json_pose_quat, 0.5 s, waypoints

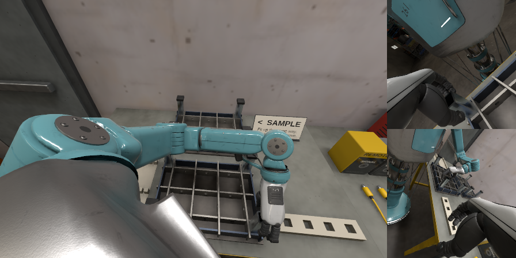R 458 -314 225, 0 0 -100, 0 100 0, 52, tips 15 13 124, 21 80 125, 4 80 125. L 328 60 122, 2 -6 -100, 69 72 -3, 42, tips 15 -17 125, 22 -75 126, 4 -75 125. Base. Head 51 44. Camera 91 64 612, 45 56 -70, 78 -63 0
{"right": {"position": [0.458, -0.314, 0.225], "rotation": [0.000, -0.001, 1.000, 0.000], "gripper": 0.052, "thumb": [0.015, 0.013, 0.124], "index": [0.021, 0.080, 0.125], "middle": [0.004, 0.080, 0.125]}, "left": {"position": [0.328, 0.060, 0.122], "rotation": [0.021, 0.374, 0.927, -0.023], "gripper": 0.042, "thumb": [0.015, -0.017, 0.125], "index": [0.022, -0.075, 0.126], "middle": [0.004, -0.075, 0.125]}, "base": [0.000, 0.000, 0.000], "head": [0.889, 0.769]}

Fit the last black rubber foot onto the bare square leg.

{"right": {"thumb": [0.015, 0.014, 0.124]}, "left": {"position": [0.328, 0.060, 0.132], "gripper": 0.047, "thumb": [0.015, -0.015, 0.125], "index": [0.021, -0.077, 0.126], "middle": [0.004, -0.077, 0.125]}, "head": [0.887, 0.769]}
